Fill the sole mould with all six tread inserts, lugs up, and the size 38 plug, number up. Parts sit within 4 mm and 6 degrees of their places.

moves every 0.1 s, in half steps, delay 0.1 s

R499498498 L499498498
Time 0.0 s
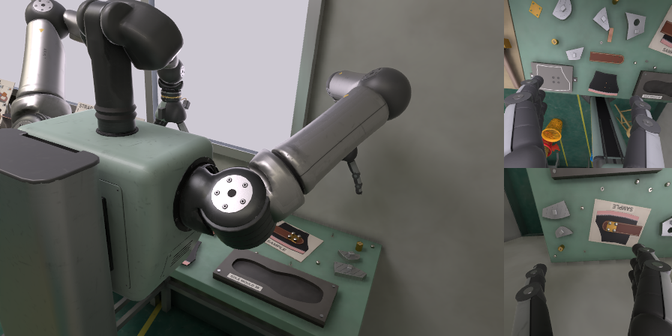C525 R575616484499600500410499543126t500425645i523574647m500574647r477574647e567533411 L447603498500600501591500458126t500576645i523426647m500426647r477426647e375518479

R499494498 L499494498
R499482498e498486507 L499482498e504484502
R498466497e499468506 L499466498e504468502
R498452497e497458505 L498454497e504458502
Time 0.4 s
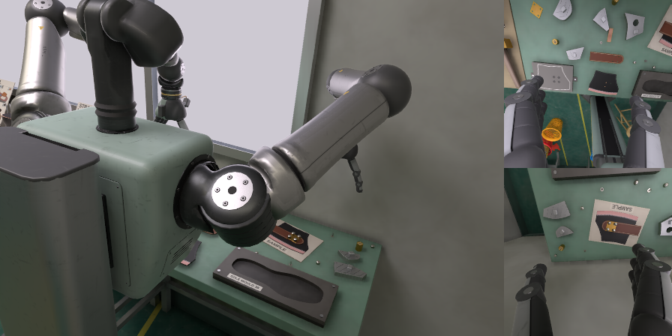C525 R575614484499600500410499543126t500425645i523574647m500574647r477574647e566532411 L447600498500600500591500458126t500576645i523426647m500426647r477426647e375516478

R499444496e495456506 L498446497e504456499
R499450498e495458506 L499450498e504456499
R499458498e498462507 L499458498e504460502
R499460498e498462507 L499460498e505460503
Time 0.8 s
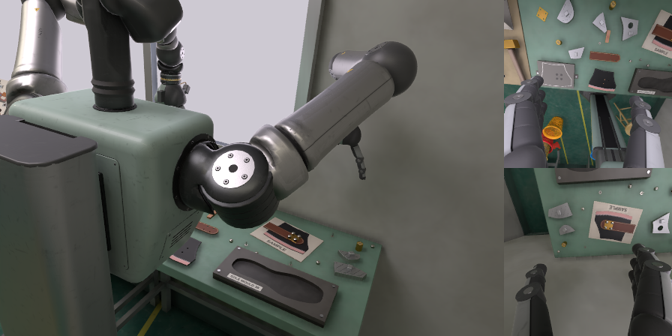C525 R575602484499600500410499543126t500425645i523574647m500574647r477574647e566519411 L447588498500600501591500458126t500576645i523426647m500426647r477426647e374504478

R499458498e498462507 L500458497e504460502
R498460497e498462507 L499460496e504460502
R498464497e499464506 L498464497e504462505
R499472496e502470506 L499474498e503468508
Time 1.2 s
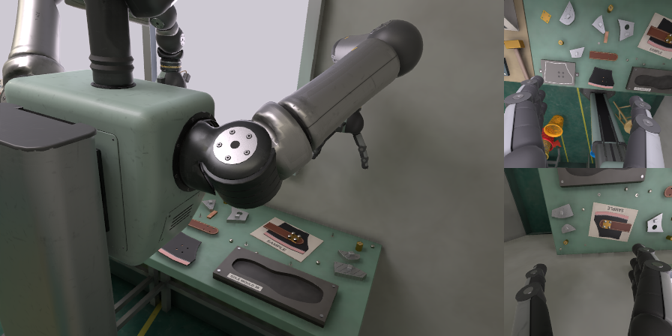C525 R575594484499600500410499543126t500425645i523574647m500574647r477574647e566513411 L447581498500600501591500458126t500576645i523426647m500426647r477426647e375497478

Re501486507 L499488498
R499498498
hold
hold
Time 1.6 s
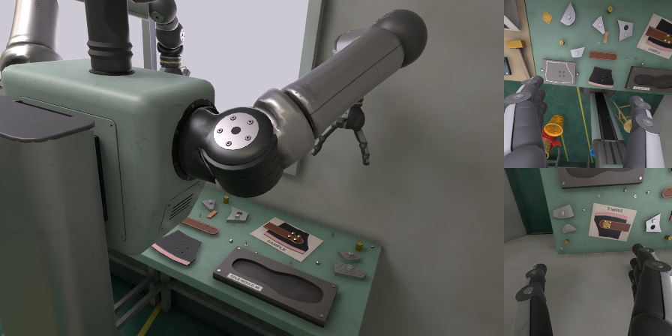C525 R575592484499600500410499543126t500425645i523574647m500574647r477574647e567508411 L447579498500600500591500458126t500576645i523426647m500426647r477426647e375493479

hold
hold
Ri500505498r500505498
Ri500514493r500514493
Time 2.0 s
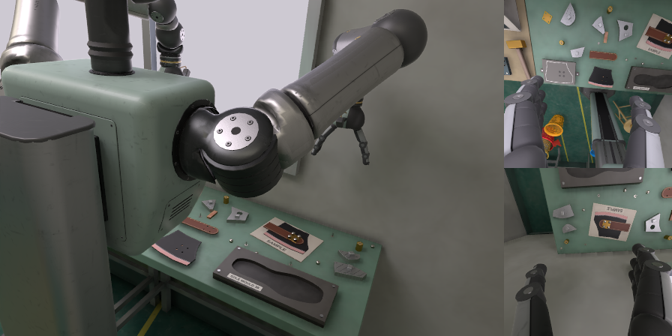C525 R575592484499600500410499543126t500425645i523574647m500574647r477574647e567508410 L447579498500600501591500458126t500576645i523426647m500426647r477426647e375493479

Ri500523487r500523487
hold
Ri500513491r500513491
Ri500509493r500509493
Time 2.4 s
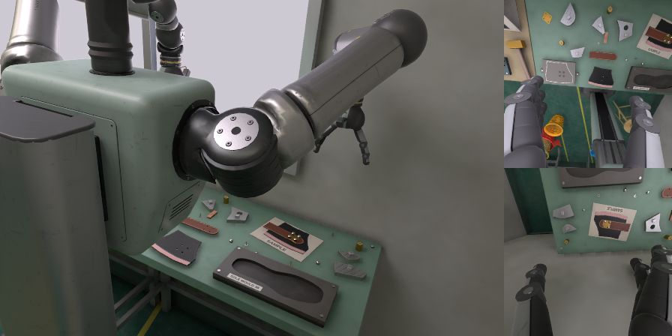C525 R575592484499600500410499543126t500425645i523596635m500574647r477596635e567508411 L447579498500600501591500458126t500576645i523426647m500426647r477426647e375493479

hold
Ri500503497r500503497
R500500497501500502500t500502500m500499500
R505510494505504509500t500505500m500495500
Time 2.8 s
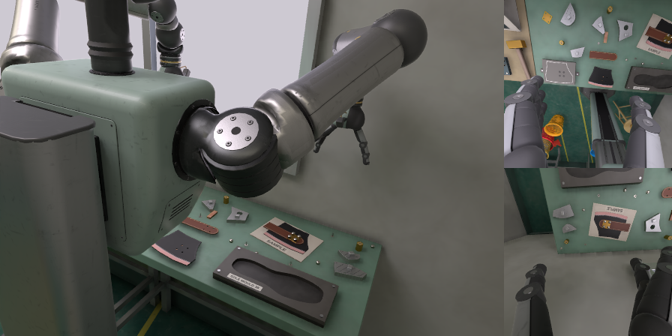C525 R575592484499600500410499543126t500424645i523602630m500574647r477602630e567508410 L447579498500600501591500458126t500576645i523426647m500426647r477426647e375493479

R511526489509510515500t500508500m500492500
R519546482507520512500t500510500m500490500
R524564476504526505500t500510500m500490500
R526574475500530500500t500509500m500490500
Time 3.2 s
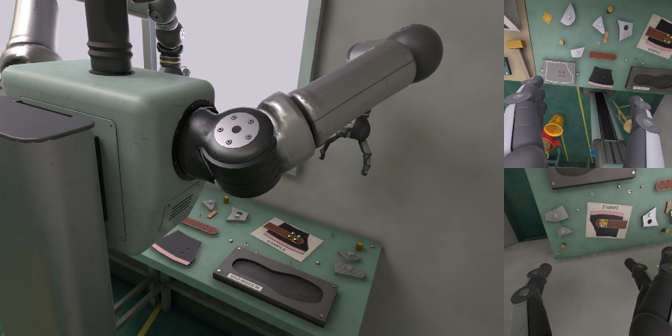C525 R578599482491599505415490552111t500434645i523602629m500563647r477602629e573514406 L447578498500600501591500458126t500576645i523426647m500426647r477426647e374493479

R527582473500532500500t500507499m500490499
R527586473502534499500t500506499m500489499
R529586475502534499500t500506500m500489500
R526584475500534500500t500507500m500489497
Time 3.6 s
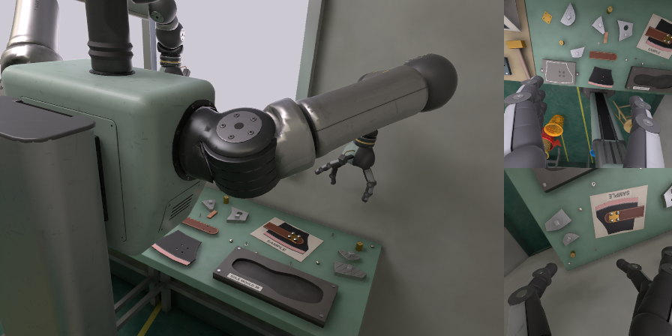C525 R585618477493600507431490571090t500443645i523602629m500550646r477602629e580525401 L447579498500600501591500458126t500576645i523426647m500426647r477426647e375493479

R526586475500534500500t500508500m500489492
R522586480502534499500t500509500m500489488e519570488
R521586481502534499500t500509497m500490488
R520586480502534499500t500509494m500491492
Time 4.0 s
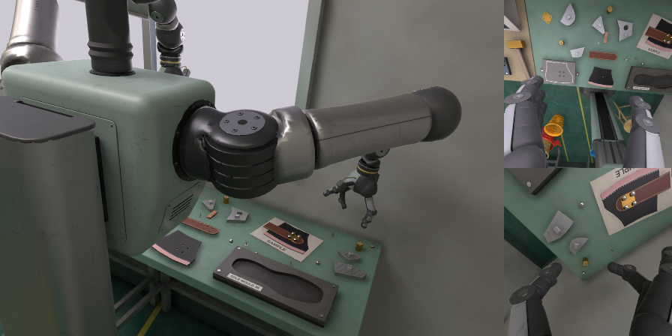C525 R591638472495600509452490587066t500451645i523602629m500535637r477602629e584537398 L447579498500600501591500458126t500576645i523426647m500426647r477426647e375493479

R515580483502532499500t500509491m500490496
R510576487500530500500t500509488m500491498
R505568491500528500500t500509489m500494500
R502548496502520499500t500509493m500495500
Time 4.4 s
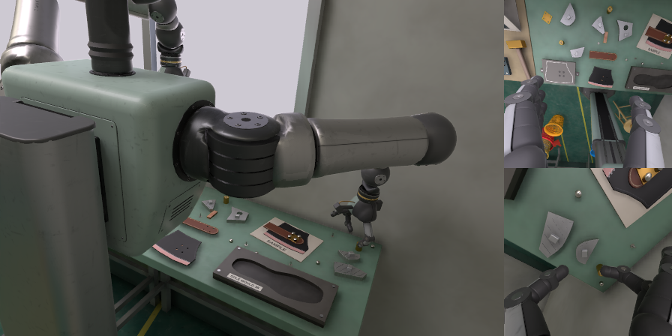C525 R594656469497600509474490596042t500464634i523602629m500524631r477602629e586549397 L448578498500600501591500458126t500576645i523426647m500426647r477426647e375493478

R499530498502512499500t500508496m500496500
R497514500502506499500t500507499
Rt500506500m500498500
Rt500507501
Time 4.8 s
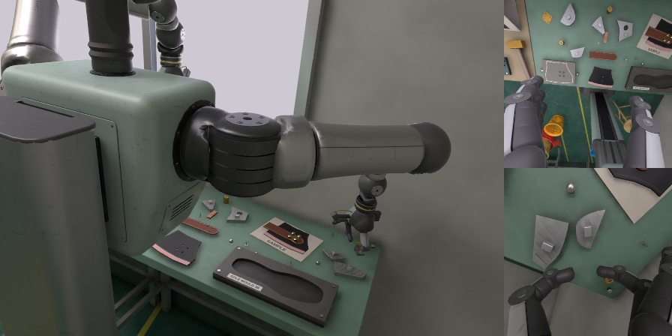C525 R595662469499599510483490598029t500473628i523602629m500519631r477602629e585554398 L447578498500600501591500458126t500576645i523426647m500426647r477426647e375493478

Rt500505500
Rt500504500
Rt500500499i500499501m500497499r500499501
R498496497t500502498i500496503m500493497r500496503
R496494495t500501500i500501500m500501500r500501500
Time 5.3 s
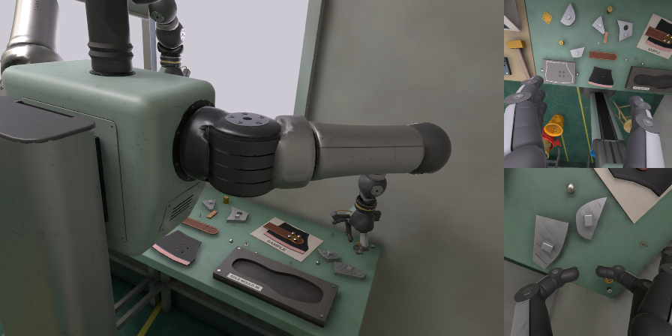C525 R595662469499599510482490598022t500478629i523602629m500518631r477602629e585554398 L447578498500600501591500458126t500576645i523426647m500426647r477426647e375493478

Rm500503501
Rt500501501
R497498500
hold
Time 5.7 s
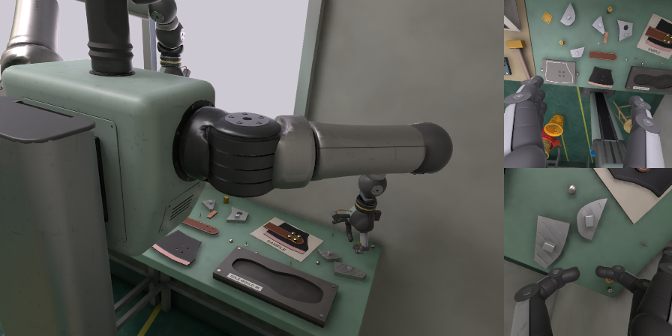C525 R595662469499599510482490598021t500479629i523603629m500518630r477603629e586554397 L447578498500600501591500458126t500576645i523426647m500426647r477426647e375493478

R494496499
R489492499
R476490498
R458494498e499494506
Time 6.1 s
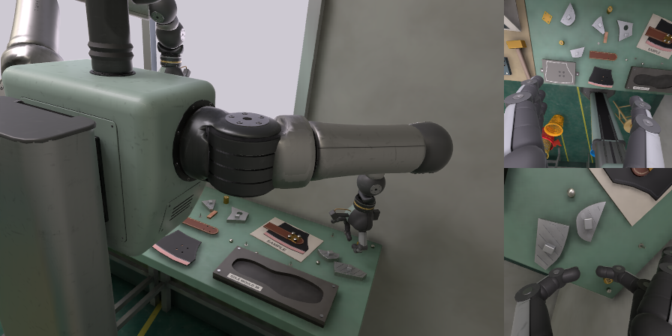C525 R593661469498599510482490598021t500480629i523603629m500519630r477603629e586553397 L448579498500600501591500458126t500576645i523426647m500426647r477426647e375493478

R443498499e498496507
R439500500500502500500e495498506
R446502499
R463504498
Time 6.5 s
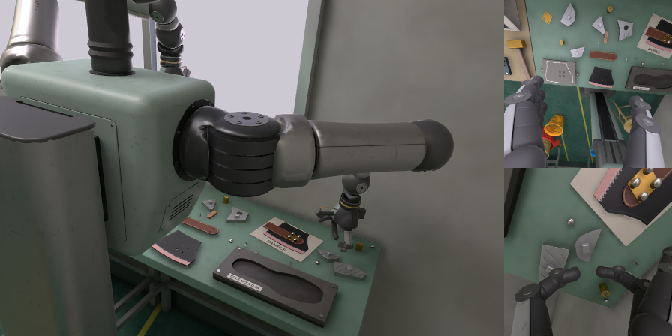C525 R580661469499599510483490598021t500480629i523603629m500519630r477603629e586552398 L447578498500600501591500458126t500576645i523426647m500426647r477426647e375493479

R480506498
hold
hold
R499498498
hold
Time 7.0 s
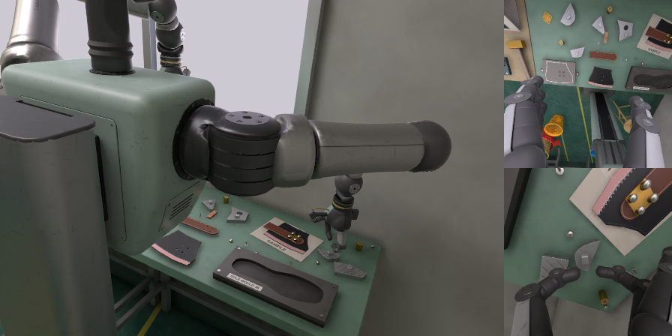C525 R578662469499599510483490598021t500480629i523603629m500519630r477603629e585553398 L447579498500600501591500458126t500576645i523426647m500426647r477426647e375493479

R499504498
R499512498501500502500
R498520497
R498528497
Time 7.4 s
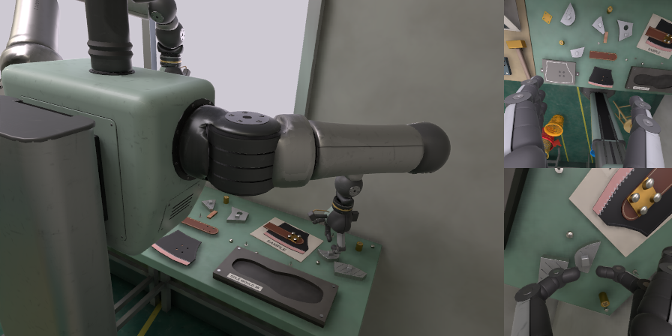C525 R578664469498599510483490598021t500480629i523603629m500519630r477603629e585554398 L447578498500600501591500458126t500576645i523426647m500426647r477426647e375493479

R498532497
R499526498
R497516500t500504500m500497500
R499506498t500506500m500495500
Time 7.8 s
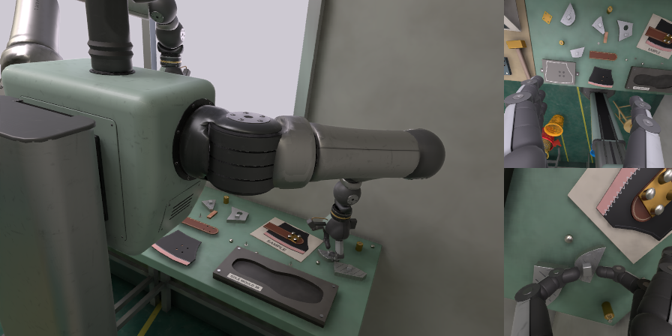C525 R578670469498599510483489598021t500480629i523603629m500519630r477603629e585557400 L447578498500600501591500458126t500576645i523426647m500426647r477426647e375493479

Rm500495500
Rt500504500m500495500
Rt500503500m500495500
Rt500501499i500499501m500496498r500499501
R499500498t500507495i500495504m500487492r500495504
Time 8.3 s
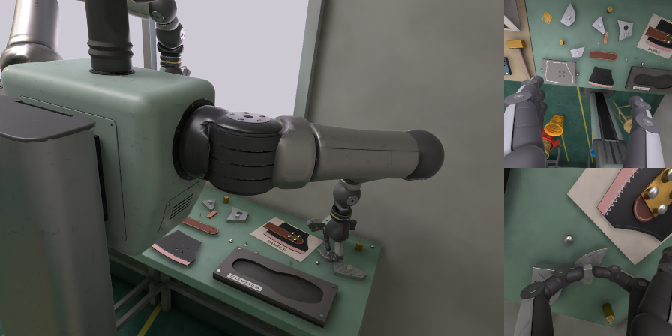C525 R578671469498599510483489598010t500485629i523603629m500513631r477603629e585558400 L447578498500600501591500458126t500576645i523426647m500426647r477426647e375493479

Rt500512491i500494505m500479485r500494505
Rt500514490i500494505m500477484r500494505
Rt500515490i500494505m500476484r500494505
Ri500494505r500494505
